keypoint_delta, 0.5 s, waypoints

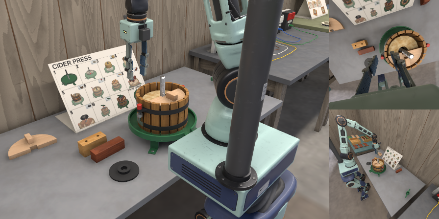R -96 379 949, -4 100 6, 72 -1 69, 46. Base. Camera 671, 0 49 87, 100 -1 0

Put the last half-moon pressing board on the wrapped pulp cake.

R335553467478496524480496521 B500500500
